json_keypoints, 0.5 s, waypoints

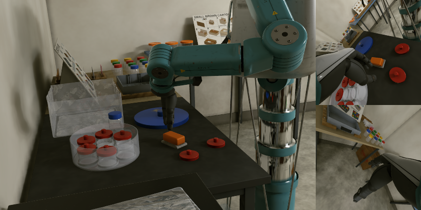R 356 -466 942, 0 0 -100, 100 0 0, 96, tips 15 -12 123, 21 106 124, 4 106 125. L 181 426 902, 0 0 -100, -59 81 0, 27, tips 15 -25 124, 24 -68 126, 7 -68 125. Base. Camera -342 1220 1262, 55 -78 -31, -83 -56 -6
{"right": {"points": [356.3, -466.0, 1061.6, 298.3, -466.1, 941.6, 414.3, -466.2, 941.6], "thumb": [15.0, -12.0, 123.1], "index": [21.2, 105.6, 124.3], "middle": [4.0, 106.3, 125.3]}, "left": {"points": [180.6, 426.1, 1022.2, 166.5, 445.6, 902.3, 194.5, 407.3, 902.1], "thumb": [15.1, -25.4, 124.0], "index": [23.6, -67.6, 125.9], "middle": [6.6, -68.2, 125.4]}, "base": [0.0, 0.0, 0.000]}

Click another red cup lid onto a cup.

{"right": {"points": [356.5, -466.0, 1061.5, 298.5, -466.1, 941.5, 414.5, -466.2, 941.5]}, "left": {"points": [127.8, 415.8, 987.4, 117.2, 437.6, 867.5, 137.5, 394.4, 867.3], "thumb": [15.0, -25.3, 123.9], "index": [23.6, -68.0, 125.9], "middle": [6.6, -68.3, 125.3]}}
